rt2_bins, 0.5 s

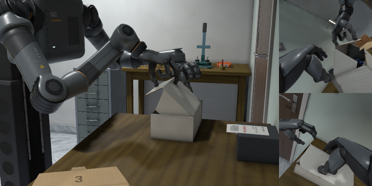R 490 89 969, 19 20 -96, 97 10 22, 57, tips 17 10 124, 27 83 125, 6 84 125, -13 40 66. L 558 206 942, 47 -69 -55, -28 48 -83, 60, tips 17 -8 124, 27 -86 125, 6 -85 124, -13 -40 67. Base. Camera 869 -1020 1192, -39 89 -22, 92 40 -1

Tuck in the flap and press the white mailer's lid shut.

0 128 128 128 128 128 128 138 128 134 127 128 123 128 128 125 128 128 128 126 136 140 123 135 200 139 55 128 134 128 128 123 128 128 123 128 128 128 128 128 128 128
